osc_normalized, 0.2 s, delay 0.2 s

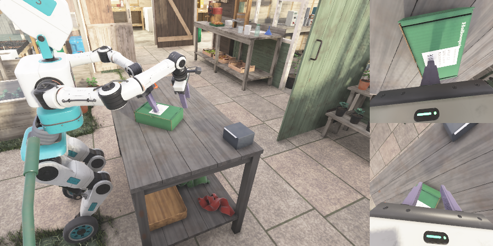R 640 -334 201, 32 26 -91, -58 -71 -40, 60. L 529 -164 89, 32 -23 -92, 77 63 11, 0. Base. Camera 189 -1203 689, 38 75 -54, 89 -45 1

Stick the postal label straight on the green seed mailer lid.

[0.000, 0.000, 0.000, 0.000, 0.000, 0.000, 0.06, -0.089, 0.112, 0.189, 0.057, 0.017, -0.070, 0.38, 0.000, 0.000, 0.000]
